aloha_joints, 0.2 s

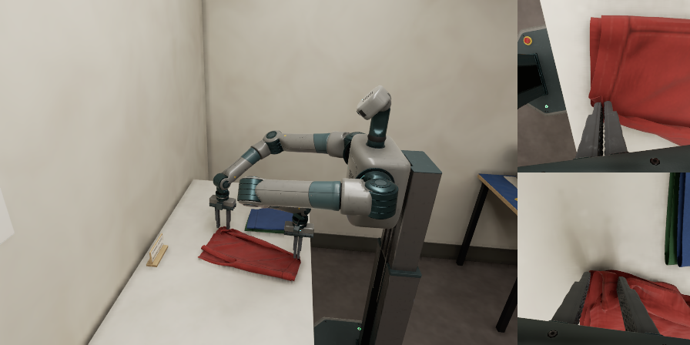R joints 81 32 -111 73 -90 63 -35, 689 -260 834, -1 0 -100, -98 21 1, 44. L joints 86 -8 -128 121 -115 62 -135, 307 -64 840, 1 0 -100, 100 -3 1, 4. Torso joints 810. Base. Camera 374 1262 1869, 8 -90 -42, -99 -10 3
[1.498, -0.135, -2.231, 2.108, -2.015, 1.079, -2.359, 0.03, 1.406, 0.552, -1.942, 1.271, -1.573, 1.092, -0.609, 0.34, 0.810, 0.000, 0.000, 0.000]

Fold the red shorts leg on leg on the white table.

[1.498, -0.135, -2.231, 2.108, -2.014, 1.079, -2.360, 0.00, 1.437, 0.567, -1.934, 1.300, -1.562, 1.122, -0.674, 0.38, 0.810, 0.000, 0.000, 0.000]
